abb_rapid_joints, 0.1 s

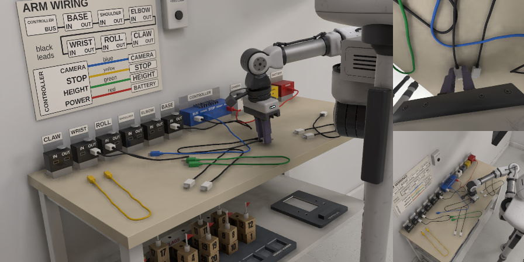R joints 74 108 -81 136 108 -90 167, 555 -43 21, -3 -12 -99, 97 -25 0, 17. Torso joints 437. Base. Camera -255 920 460, 72 -63 -31, -67 -74 -6
MoveAbsJ [74.2,108.0,-80.8,136.2,107.5,-90.2,167.0], vmax, fine, tool0;
g_MoveTo 16.9;
Set_torso [436.8];
Set_base [0.0,0.0,0.0];

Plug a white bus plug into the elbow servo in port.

MoveAbsJ [74.7,109.3,-75.0,134.2,111.8,-93.5,160.8], vmax, fine, tool0;
g_MoveTo 0.0;
